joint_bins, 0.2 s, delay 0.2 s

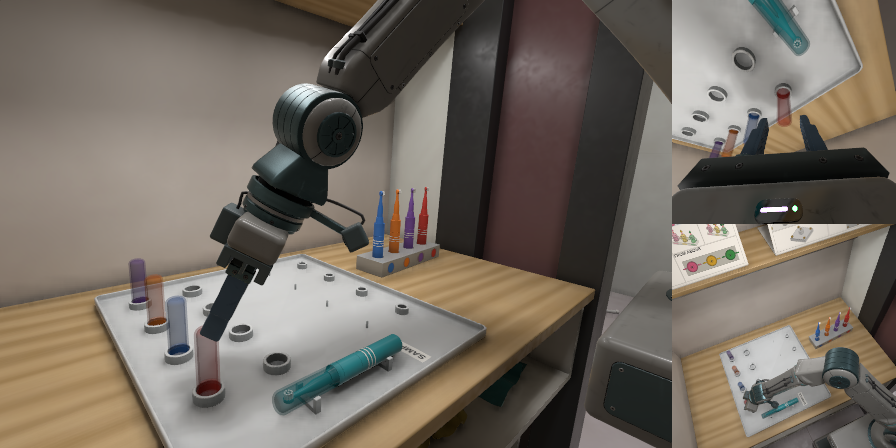R joints -38 40 18 102 -40 17 34, 446 483 106, 28 34 -90, -78 62 -1, 45. Torso joints 583. Base. Camera 102 627 284, 73 -65 -21, -66 -75 3

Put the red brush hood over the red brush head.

123 136 122 123 126 123 130 104 128 128 128 128
